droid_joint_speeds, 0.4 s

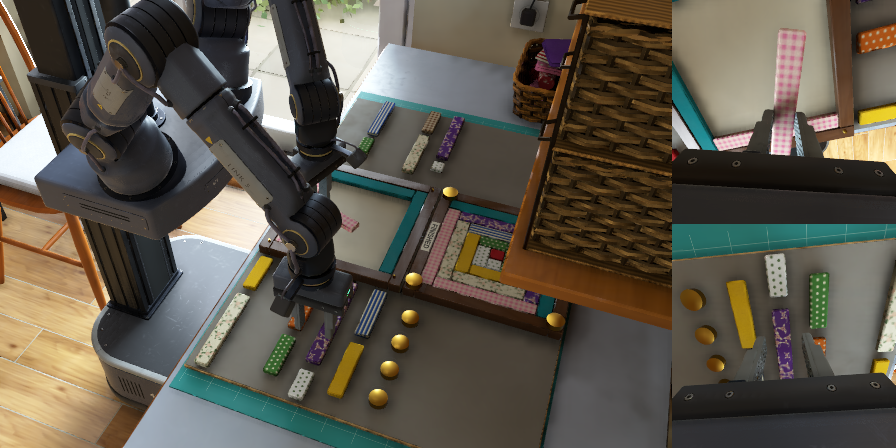R joints 3 39 -18 90 -11 47 80, 499 -339 828, 0 0 -100, -100 0 0, 40. L joints -45 53 -9 98 -12 43 30, 393 -71 828, 0 0 -100, -32 -95 0, 24. Torso joints 470. Camera 785 -948 1716, -27 66 -70, 93 37 -1

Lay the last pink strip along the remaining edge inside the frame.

[0.03, 0.01, 0.00, -0.04, 0.01, 0.02, -0.03, 0.63, -0.22, 0.29, -0.10, -0.47, 0.25, 0.23, 0.63, 1.00, 0.000]
